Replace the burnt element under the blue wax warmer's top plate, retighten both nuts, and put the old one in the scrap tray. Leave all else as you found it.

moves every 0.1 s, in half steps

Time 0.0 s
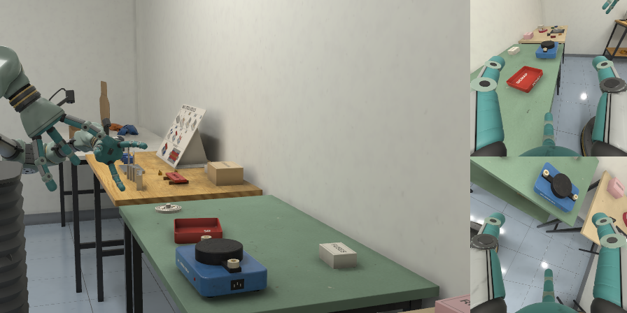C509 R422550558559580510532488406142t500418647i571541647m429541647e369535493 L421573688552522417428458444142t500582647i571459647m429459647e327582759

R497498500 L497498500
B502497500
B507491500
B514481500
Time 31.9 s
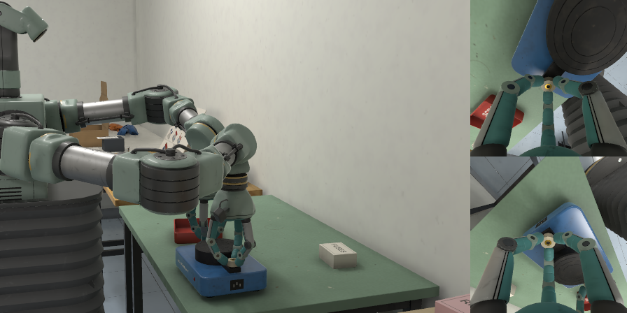C509 R502600552500600500424500565019t500482646i515509646m485509646e475546487 L487600595500600500500500400019t500517646i516492647m485490647e454527656

R498496501499352498500 L496496501500354500500
R498496501499352498500 L496496501500354500500e502532503
R500496503499352498500 L496496501500352500500m511509494
R500496503500352500500 L496496501500352500500
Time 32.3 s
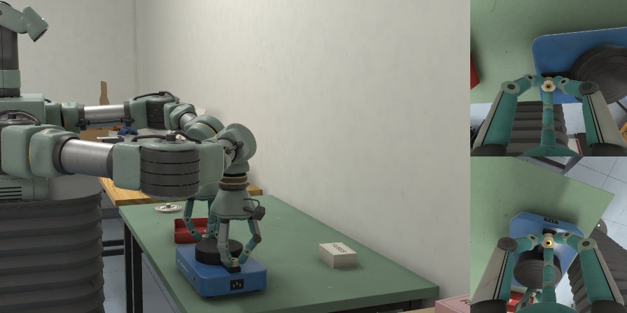C509 R503600552500600499402500481019t500482646i515509647m485509646e475540487 L487600595500600500578500438019t500517647i516492647m485490647e454532657

R498496504500354500500 L496496501500352500500
R498496504500354500500 L496496498500352500500
R498496504500352500500 L496496498500352500500
R498496504500352500500 L496496498500354500500
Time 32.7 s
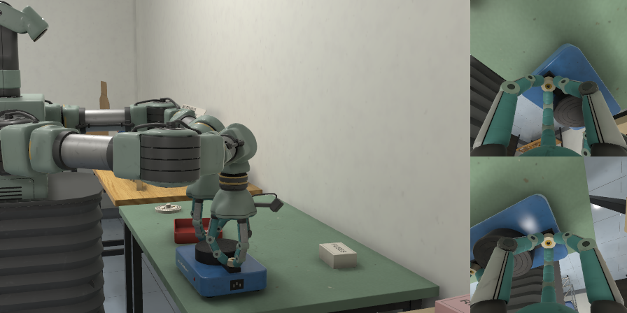C509 R503600552500600499453499412019t500483646i515509647m485509646e476535487 L487600595500600500597500523019t500517647i516492647m485490647e454537657

R497496502500352500500 L497496500500354500500e500538497
R495496503500352500500i490491494m510494495 L497496500500354500500i486504494m510509494
R495496503500352500500 L497496500500352500500
R495494503500352500500 L497496500502352499500
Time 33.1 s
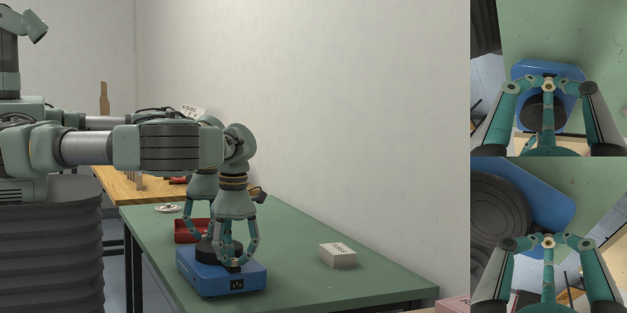C509 R503600552500600500540500408019t500483646i515509647m485509646e475532488 L487600595499600500543500590019t500517647i515492647m485491647e454543658

R497496502500352500500 L497496500502352499500
R497496502500352500500 L497496500502354499500e498542490
R497496502500352500500 L499496498499354498500
R497496502500354500500 L499496498499354498500
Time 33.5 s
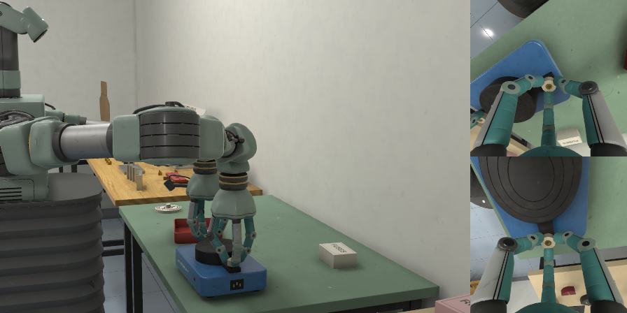C509 R503600552500600500597500474019t500482646i515509646m485509646e475527488 L487600595500600500457500590019t500517647i515492646m485491647e454550656

R496496501500362500500 L498498501500362500500
R496496501500404500500 L498496501500404500500
R496496501500450500500 L498496501500450500500
Lt500493497i491501496m508506496
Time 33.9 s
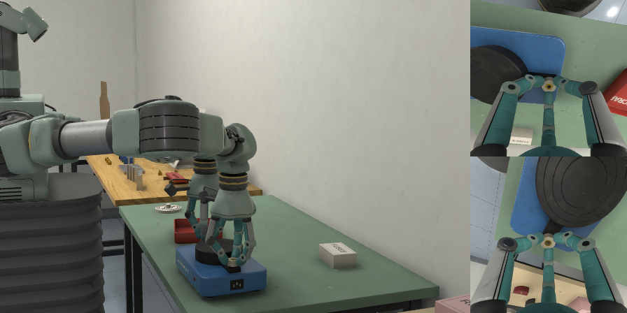C509 R503600552500600501596500527019t500482646i515509646m485509646e475525489 L487600595500600500417500556019t500517647i515492646m484491647e453555655

Li490502496m509507496
Lt500492496i489502495m510507495
R498496501500502500500t500505498i493493496m507495497 L498496501500502500500t500494497i491502496m508506496
R498496501500508500500t500502499i497498499m503498499 L498496501500508500500t500498499i497501499m503502499
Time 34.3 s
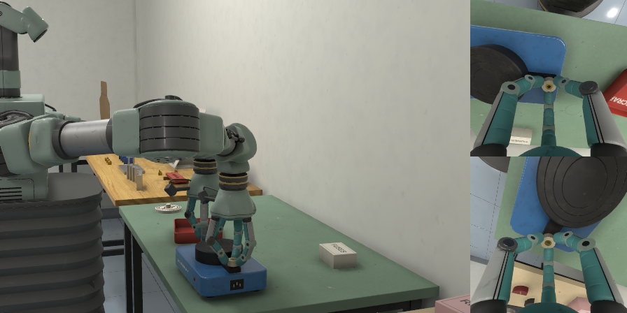C509 R503600552500600501596500528019t500482646i515509646m485509646e475525489 L487600595500600500417500555019t500517647i515491646m484491647e453555655

R497494502500520500500t500499500i501500500m499500500 L498496501500520500500t500501500i501500500m499500500
R496492501500552500500t500498500i502501500m498501500 L498494501499552498500t500502500i502499500m498499500
R496492501500586500500t500497500i503502500m497501500 L497494502499586498500t500503500i503498500m497498500
R497492500500618500500 L497494502500618500500t500503500i504498500m497497500
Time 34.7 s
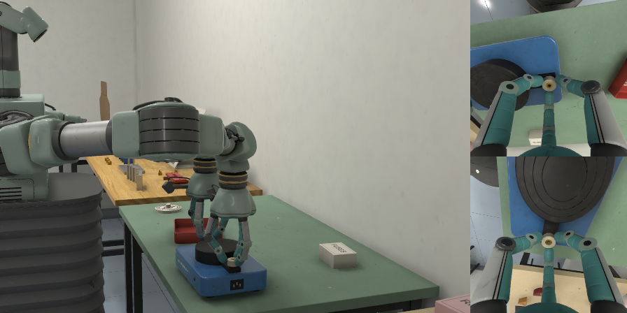C509 R502599552500600501600500492025t500479646i517510647m482511647e475526488 L487599595500600500441500581025t500521647i517490647m482490647e453552656

R498494501500634500500t500499500 L497496502500634500500i503498500m498498500
R498496501500644500500i502501500 L498496501500642500500e504466499
R498498501500646500500t500499500m500501500 L498496501500646500500
R498498501500648500500 L498498501500648500500m500500499
